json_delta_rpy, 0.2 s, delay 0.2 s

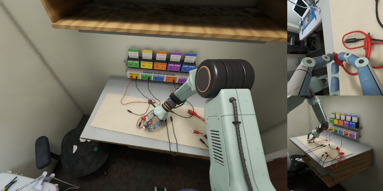R 373 244 887, -46 61 -64, 39 -52 -76, 14, tips 0 -12 147, 14 8 148, -14 8 148. Base. Head 8 50. Camera 46 221 1555, 64 9 -77, 14 -99 0

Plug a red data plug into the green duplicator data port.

{"arm": {"position": {"x": 6.3, "y": 2.1, "z": 7.4}, "rotation": {"roll": -0.8, "pitch": -5.3, "yaw": 6.4}, "grip": 0.00, "index": {"index_x": -2.2, "index_y": -1.1, "index_z": -1.1}, "middle": {"middle_x": 1.1, "middle_y": -0.1, "middle_z": -0.1}}}
